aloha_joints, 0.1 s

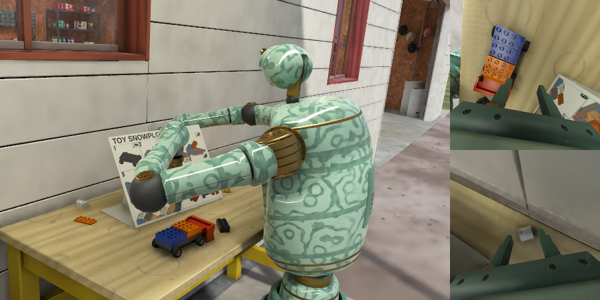R joints 100 45 -100 69 110 -67 19, 679 -324 51, 31 14 -94, 40 -92 0, 51. L joints 82 38 -70 123 127 -132 30, 430 139 105, 1 0 -100, 99 -16 1, 52. Torso joints 216. Base. Camera -70 1230 590, 29 -92 -25, -95 -32 8
[1.440, 0.656, -1.220, 2.146, 2.213, -2.303, 0.518, 0.47, 1.737, 0.784, -1.737, 1.207, 1.916, -1.171, 0.334, 0.47, 0.216, 0.000, 0.000, 0.000]

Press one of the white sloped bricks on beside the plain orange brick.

[1.439, 0.656, -1.220, 2.146, 2.213, -2.303, 0.518, 0.47, 1.733, 0.780, -1.737, 1.202, 1.915, -1.167, 0.332, 0.47, 0.216, 0.000, 0.000, 0.000]
